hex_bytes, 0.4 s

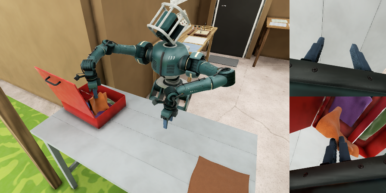R -317 623 840, 0 100 0, -24 0 97, 8. L 119 714 687, -1 100 1, 54 0 84, 60. Base. Camera 833, -1 60 80, 100 2 0

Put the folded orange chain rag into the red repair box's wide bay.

7F07F8880800800800F5280080080080080080074F800800800
